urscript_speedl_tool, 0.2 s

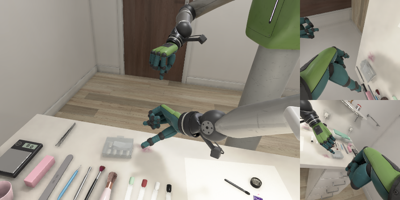R 55 337 678, -18 90 -38, -60 -41 -69, 0, tips 21 44 80, 18 45 124, 6 43 74, -10 40 66, -22 39 60. L 7 419 459, -86 51 -2, -2 -7 -100, 64, tips 15 7 124, 15 -99 126, 6 -43 74, -10 -41 66, -21 -39 60. Camera 499, 2 55 84, 100 -4 0

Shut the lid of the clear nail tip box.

speedl(in_tool([0.000, 0.000, 0.000, 0.00, 0.00, 0.00]), a=5) # right
rq_move(255) # right
set_thumb([0.000, 0.000, 0.000]) # right
set_index([0.000, 0.000, 0.000]) # right
set_middle([0.000, 0.000, 0.000]) # right
set_ring([0.000, 0.000, 0.000]) # right
set_little([0.000, 0.000, 0.000]) # right
speedl(in_tool([-0.129, 0.009, -0.126, 0.00, 0.00, 0.00]), a=5) # left
rq_move(86) # left
set_thumb([0.000, 0.000, 0.000]) # left
set_index([0.000, 0.000, 0.000]) # left
set_middle([0.000, 0.000, 0.000]) # left
set_ring([0.000, 0.006, 0.003]) # left
set_little([0.000, 0.000, 0.000]) # left
